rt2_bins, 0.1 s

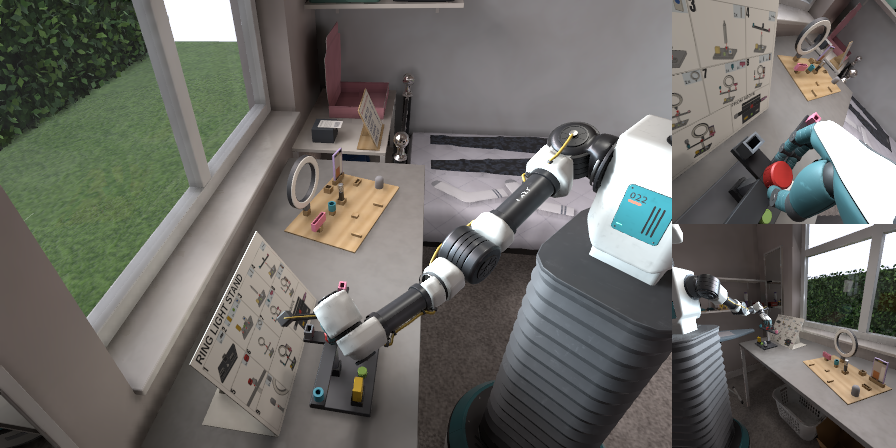R 564 -377 181, 0 0 -100, -59 -81 0, 27, tips 16 26 124, 24 68 125, 6 68 125, -10 43 56, -22 41 51. Base. Camera 926 125 1002, -48 -61 -63, -76 64 -4

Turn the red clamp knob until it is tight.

0 128 128 128 128 128 140 224 128 120 130 129 133 129 128 132 129 128 128 128 128 128 128 128 128 128
